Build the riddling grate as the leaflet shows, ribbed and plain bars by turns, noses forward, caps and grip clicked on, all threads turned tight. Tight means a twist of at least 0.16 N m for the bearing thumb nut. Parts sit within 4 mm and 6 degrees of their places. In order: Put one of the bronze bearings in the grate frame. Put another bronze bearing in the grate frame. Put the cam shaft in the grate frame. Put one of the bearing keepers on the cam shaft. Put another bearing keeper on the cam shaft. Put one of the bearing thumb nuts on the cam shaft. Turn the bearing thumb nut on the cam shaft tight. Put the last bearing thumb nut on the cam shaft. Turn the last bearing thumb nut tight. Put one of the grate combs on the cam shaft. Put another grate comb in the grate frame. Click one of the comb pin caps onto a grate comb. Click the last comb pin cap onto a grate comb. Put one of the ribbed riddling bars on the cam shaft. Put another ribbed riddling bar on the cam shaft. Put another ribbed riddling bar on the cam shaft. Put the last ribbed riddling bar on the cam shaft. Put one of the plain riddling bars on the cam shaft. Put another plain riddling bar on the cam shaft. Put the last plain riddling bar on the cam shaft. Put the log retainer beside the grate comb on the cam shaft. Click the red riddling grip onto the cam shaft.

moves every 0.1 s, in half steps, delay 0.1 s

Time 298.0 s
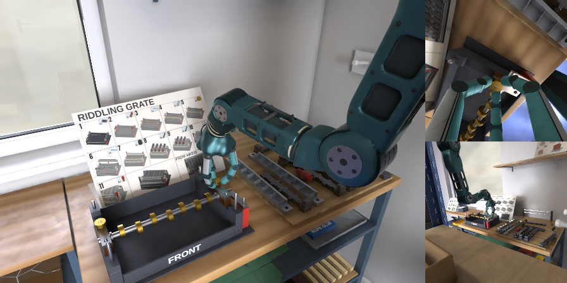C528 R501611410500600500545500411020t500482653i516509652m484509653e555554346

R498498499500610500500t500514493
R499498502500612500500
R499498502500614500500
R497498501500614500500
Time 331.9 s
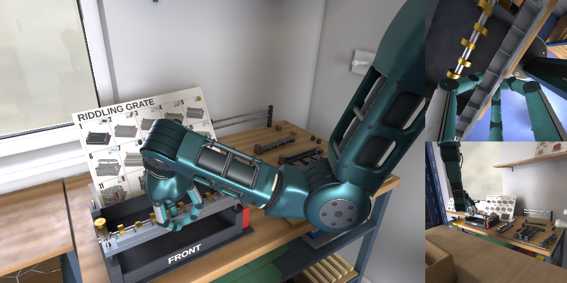C528 R481608367515599508551499414021t500465653i510506647m491505652e545568337

R501502498i501484496m516476483
R501504498i501484496m516476483
R501504498i501484496m516476483
R500502500i501484496m516476483
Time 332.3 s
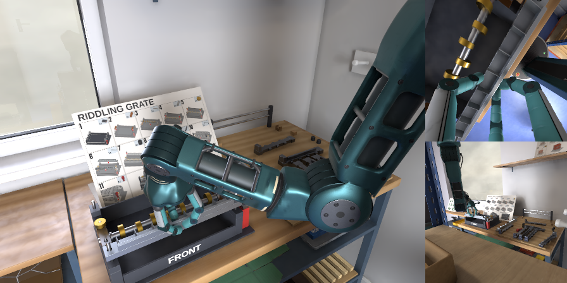C528 R481611367515599508551499414021t500465653i510506647m491505652e545568337

R500502500i501484496m516476483
R503502499i501484496m516476483
R503504499i501484496m516476483
R501502498i501484496m516476483
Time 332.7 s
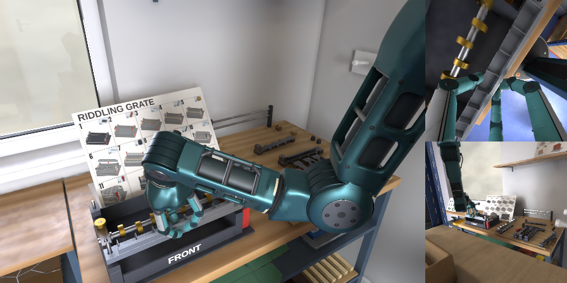C528 R481613367515599508551499414021t500465653i510506647m491505652e546568337

R501502498i501484496m516476483
R501500498i501484496m516476483
Ri501484496m516476483
Ri501484496m516476483
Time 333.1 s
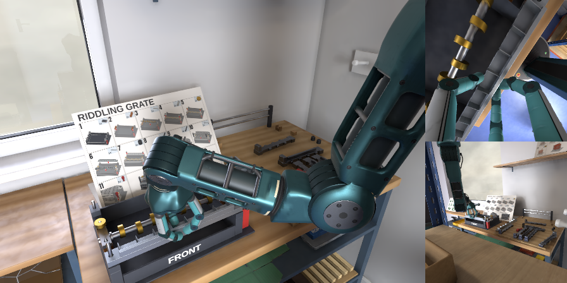C528 R481615367515599509551500414021t500465653i510506647m491505652e546568337

Ri502484496m516476483
Ri502484496m516476483
R500492500i501484496m516476483
Ri501484496m516476483
Ri501484496m516476483
Ri501484496m516476483
R501492498i501484497m516476483
Ri501484497m516476483
Ri501484496m516476483
Ri501484496m516476483
Ri501484496m516476483
Ri501484496m516476483
Ri501484496m516476483
Ri501484496m516476483
R503498499500500500500t500531486i500489498m515482487
Rt500513496i500496499m506493496
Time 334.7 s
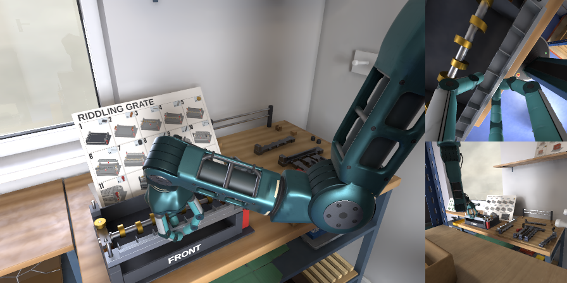C528 R481615367515599508551500414021t500465653i510506647m491505652e546568337

Rt500499500i501500500m499500500
Rt500499500i501501500m499501500
Rt500499500i502501500m498501500
R500500500t500499499i502501500m498501499
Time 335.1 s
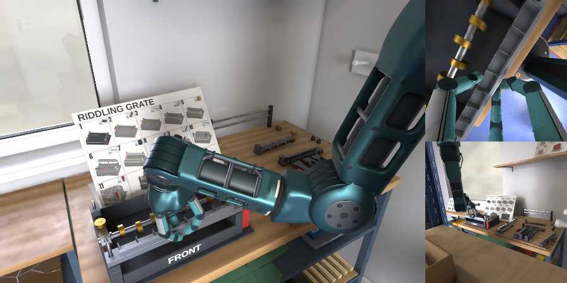C528 R481614367515599508551500414025t500462654i511506647m490506652e546568337

Rt500497499i507504501m495503499
Rt500492499i518510504m483510500
Rt500489499i521512504m471517499
Rt500494499m478512500
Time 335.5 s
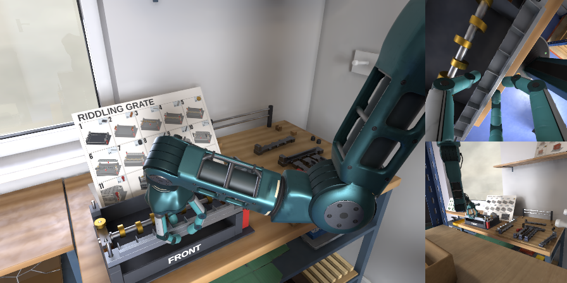C528 R481614367515599509551500414044t500457653i522513650m481511652e546568337

Rt500499500i509505502m488507501
Rt500504500i504502501m498501501
Rt500505501i502501501
Rt500505500
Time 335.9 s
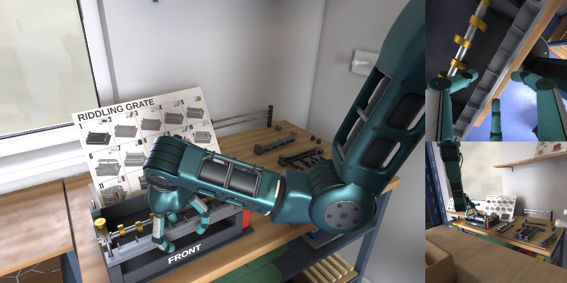C528 R481614367515599509551500414068t500454653i534520652m464521653e546568337

Ri501501500
R500490500
R501478503t500503500i498499500m502499500
R503458508499504502500t500505500i496497500m505497500
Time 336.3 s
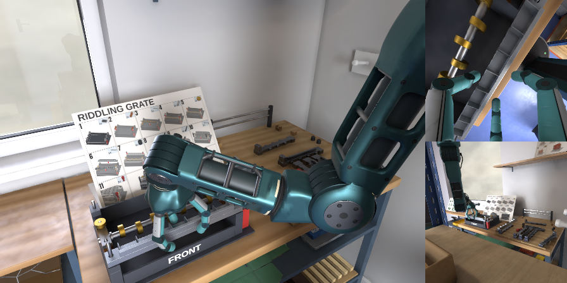C528 R481613367515599508551500414066t500458653i535520652m464521653e546568337

R511444515499508502500t500505500
R526442535501522503500t500502500i499500500m501499500
R545452558503536503500t500506499i493496498m507496498
R557464575502548505500t500502500i499499500m502499500
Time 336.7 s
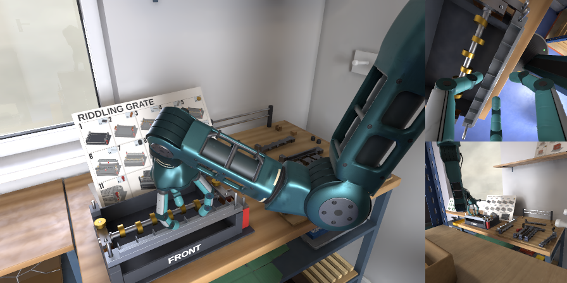C528 R485603372514599507541501409057t500463653i532518652m468518653e545568338

R563474581502554505500t500504499i495497499m506497499
R564484584504556506500t500499500i501501501m499501501
R563490586507556505500
R565496587507556505500
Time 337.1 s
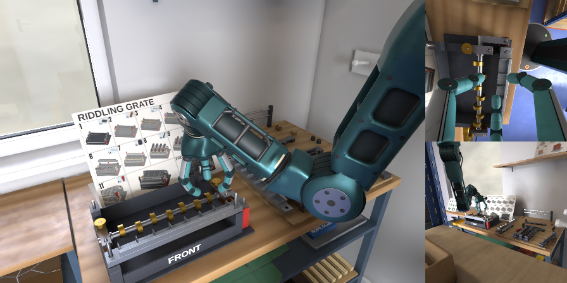C528 R498598389511599504504504400049t500466652i528516652m472516652e547568342

R565498587507556503500
R565500587507556503500
R563504586507556503500
R563512586508556501500
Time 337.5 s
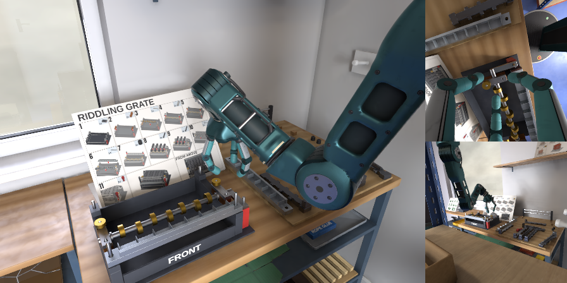C528 R511597407509600504464507407052t500465652i529517652m471517653e547567349

R562518583509556499500
R560530582509556499500
R556540578509554499500
R550556567509550499500
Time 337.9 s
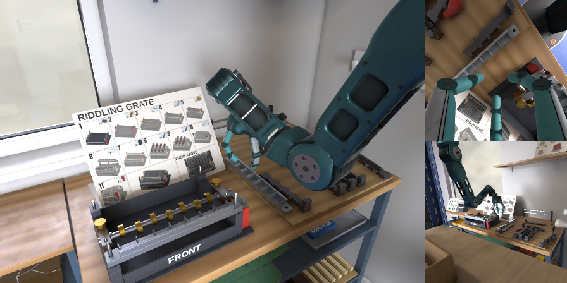C528 R524603424510599505430511429052t500465652i529517652m471517653e546565358

R541568552509546499500
R525570533506532501500
R512562518504518500500
R503548508
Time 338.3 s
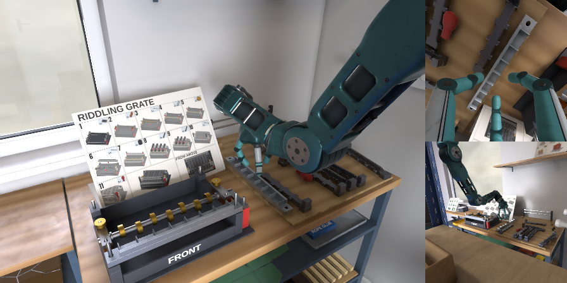C528 R532616434512599506413513452052t500465652i529517652m471517653e546561366

R501534503
R501518498500500500500
R501506498
hold
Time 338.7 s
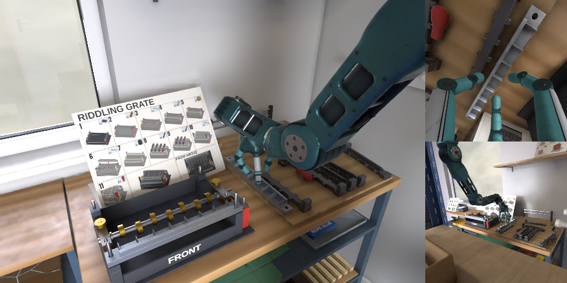C528 R532622434512599507412514454052t500465652i529517652m471517653e545561367

R500500500
hold
R500506500
R498514499
R497524501
R497528501
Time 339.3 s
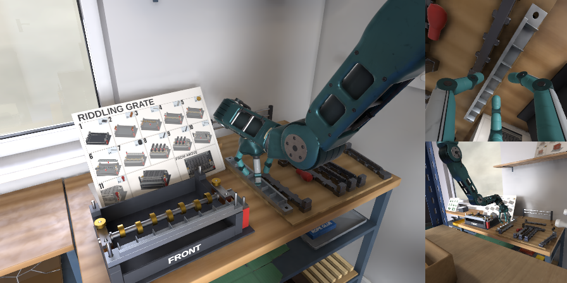C528 R532624434512599507412514454052t500465652i529517652m471517653e545561367

R497532501
R497534503500500500500
R492524508
R488512512
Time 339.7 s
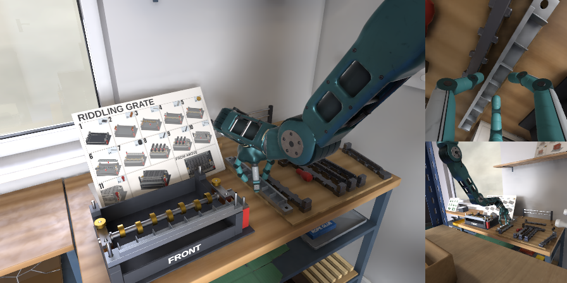C528 R531631435513599506412514454052t500465652i529517652m471517653e544559369

R487502514
R492500514
hold
R498500504
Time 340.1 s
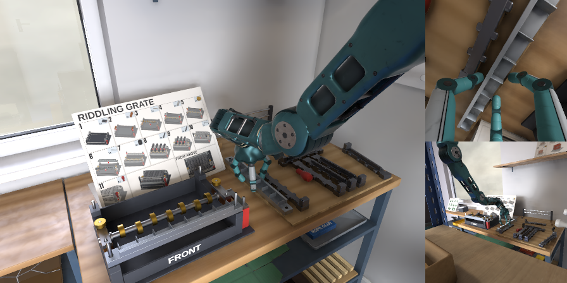C528 R529632437512599507412514454052t500465652i529517652m471517653e541557373

Rt500500501
Rt500501501i498499500m502499500
Rt500505500i496497500m505497500
Rt500506500
Rt500506500i496497500m505497500
Rt500501500i496497500m505497500
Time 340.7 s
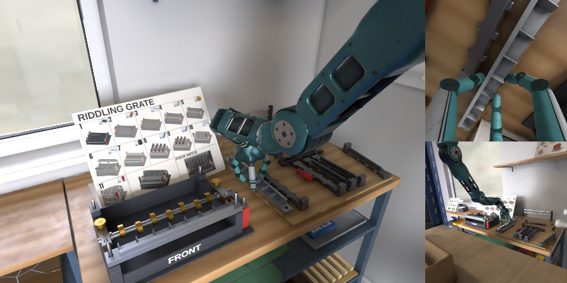C528 R529632438512599507412514454044t500468653i526515652m475515653e541556373

Rt500500499i496497500m505497500
Ri496497500m505497500
Ri495497500m505497500
Rm505497500
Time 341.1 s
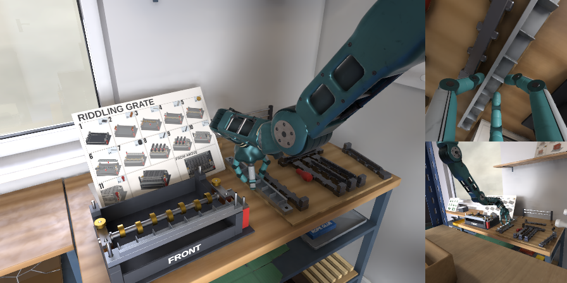C528 R529632438512599507412514454038t500467653i522512653m479512653e541557373

Ri495497500m506497500
Rt500501500i495497500m506496499
Ri494497500m507496499
Ri494496499m508496499
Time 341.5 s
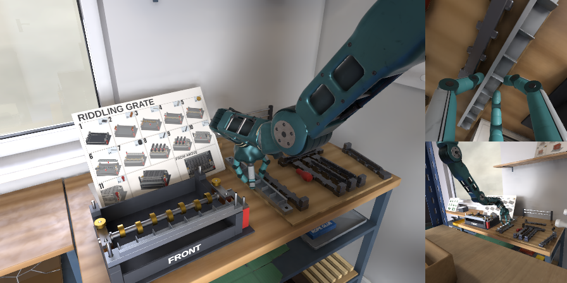C528 R529632438512599507412514454034t500466653i518511654m482510654e541557373

Ri493496499
Ri492496498m508495498
Rm509495498
Ri492495498
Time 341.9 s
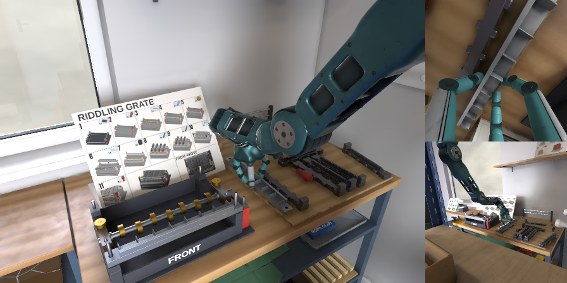C528 R529631437512599507412514454030t500465653i515509654m485509655e541557373

Rm509495498
Ri493496499m509495498
Ri492495498m509495498
Ri492495498
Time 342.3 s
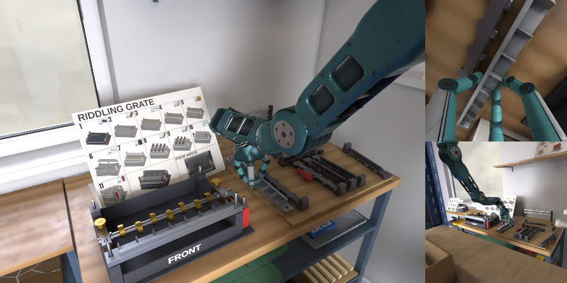C528 R529631437512599507412514454026t500464654i512507655m488507655e541557373

Rt500508497i490494494m511494493
Rt500520493i478487484m523487483
Rt500530488i468482473m533481472
Rt500534485i467481470m534480469
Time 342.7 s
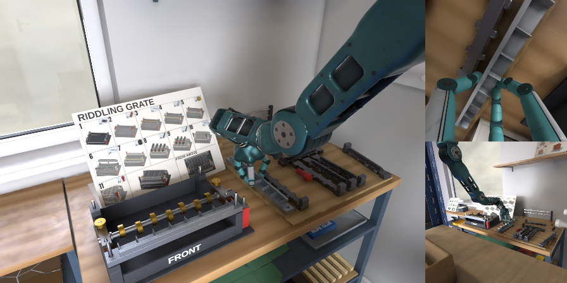C528 R529632437512599507412514454019t500463653i507504652m493504652e541557373

Ri469482472m532482471
Ri470483473m531482472
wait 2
Rt500532487i473484476m529483475
Rt500526491i479488484m522487483
R506502501t500521494i484491489m517490489
R506504502t500517495i488493492m513492492
R506506502t500515496i491495494m510494494
R506508502t500513496i493496495m508495495
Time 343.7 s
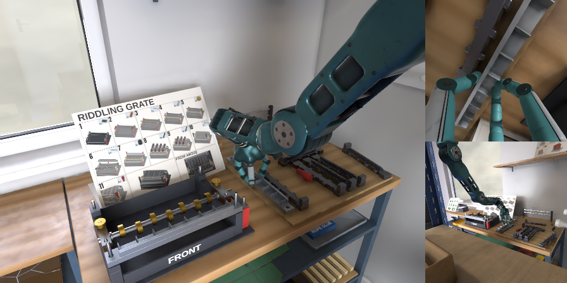C528 R529632437512599506412513454018t500462653i506503652m494503652e541556373

Rt500512497i494497496m507496496
Rt500511498i495497498m506497497
Ri496498498m505497497
Rt500510498m505497498
Rt500512497i494496496m507496496
Rt500521493i484491489m517490488
Rt500531488i474485478m527484477
Rt500535485i470482473m531482472
Rm531482472
hold
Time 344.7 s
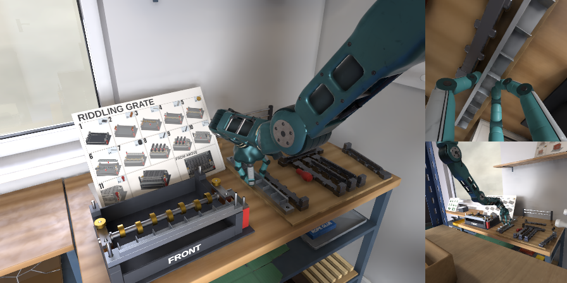C528 R529632437512599507412514454018t500462653i506503651m494503651e541556373

hold
R506502501
R506498501t500534486i471483474m530483473
Rt500528490i482489484m520489483
Rt500516496i504502497m496502497
Rt500506499i521512501m479512501
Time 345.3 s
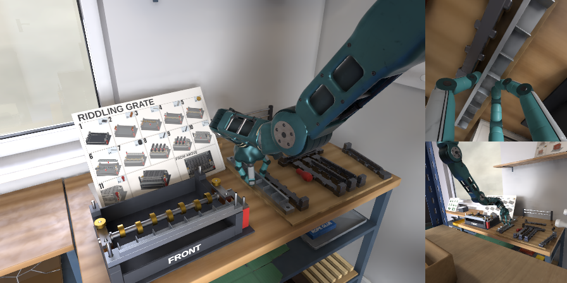C528 R529632437512599506412513454017t500462653i506503651m494503651e541557373

Ri524514502m476514501
Ri524514503m476514502
Rt500505499i511507501m488507501
Ri502501501m498501501
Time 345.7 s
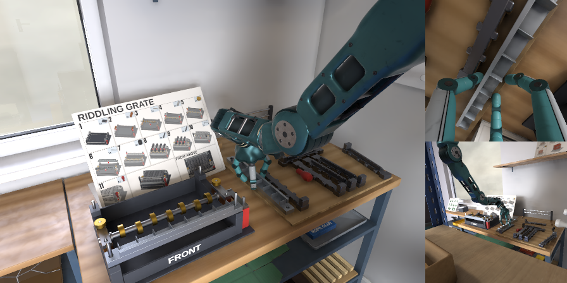C528 R530632438512599507412514454048t500465653i527516652m473515652e541557373

Rt500505499i498499500
R500500500t500506499
R504500502499500502500i498499500m502499500
R509500504496500509500t500506498m502499500
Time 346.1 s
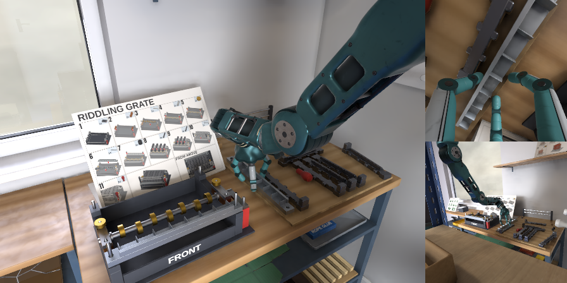C528 R530632438512599507412514454052t500465653i530517652m470517653e541557373

R513500506492502514500t500506498
R510502502493502512500
R504504502t500502500
Rt500499500
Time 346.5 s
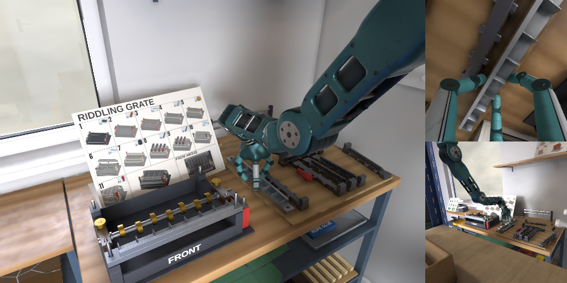C528 R531632438505600503411506454046t500471651i528516653m472516653e544557373

R500502500
Rt500498501m499500500
Rt500498501
Rt500497501
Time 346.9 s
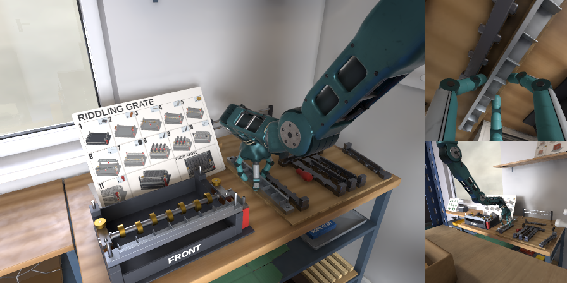C528 R531632438505600502411505454047t500470652i528516652m472516652e544557373

Rt500497501
Rt500501501i498499500m502499500
Rt500504501i496497500m504498500
Rt500505500
Rt500501500i499500500m505497500
Rm505497500
hold
Rm506497499
Rm506496499
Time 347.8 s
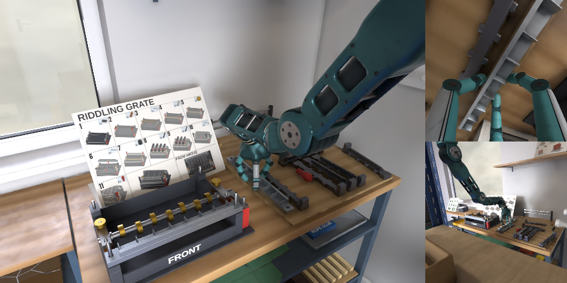C528 R531632438504600503411505454043t500471653i527515653m475514653e544557373

hold
hold
Rm506496499
hold
hold
Rm507496499
hold
hold
Rm508496499
hold
Rm508495498
Rm509495498
hold
Rm509495498
Rm509495498
Rm510494498
hold
R507506499499500497500
Rm511494497
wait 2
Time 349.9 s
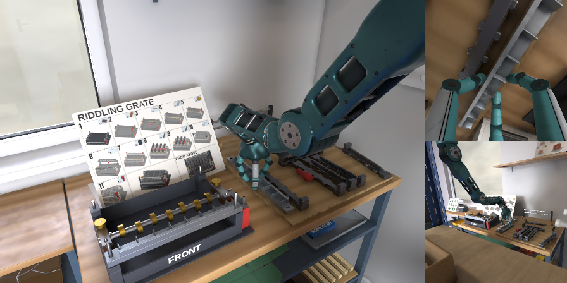C528 R531631439504600503412505454041t500469653i527515653m479512655e544558373

Rt500508498i493496498m513492494
Rt500519493i480488491m526485485
R508506497t500528486i469482482m537479473
Rt500531484i472484482m539478470
Ri478487486m534480474
